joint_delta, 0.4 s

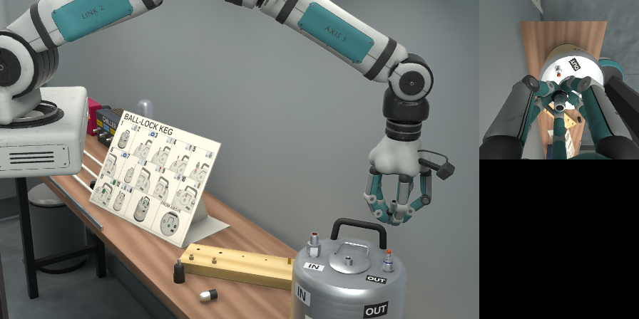R joints 17 55 65 0 60 -168, 714 -201 349, 0 0 -100, -87 49 0, 19, tips 0 -17 145, 17 -5 145, 11 14 145, -10 14 145, -16 -5 145. Torso joints 872. Base. Camera 252 -1190 859, 17 92 -36, 99 -17 2

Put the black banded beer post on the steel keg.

R499518499500484501485t500519488i471507479m481478480r518478481l526508482
